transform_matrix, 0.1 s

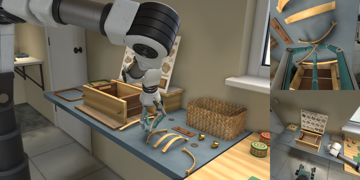R 510 -275 33, 28 21 -93, -59 81 1, 26, tips 0 -17 199, 22 11 201, -15 8 200. Base. Camera -230 -888 483, 69 66 -28, 69 -72 0
matrix: -0.759 -0.587 0.283 0.510 -0.547 0.810 0.213 -0.275 -0.355 0.007 -0.935 0.033; gripper: 0.026; thumb: 0.000 -0.017 0.199; index: 0.022 0.011 0.201; middle: -0.015 0.008 0.200
base: 0.000 0.000 0.000

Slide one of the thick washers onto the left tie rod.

matrix: -0.758 -0.588 0.283 0.505 -0.548 0.809 0.214 -0.278 -0.355 0.007 -0.935 0.057; gripper: 0.023; index: 0.016 0.009 0.199
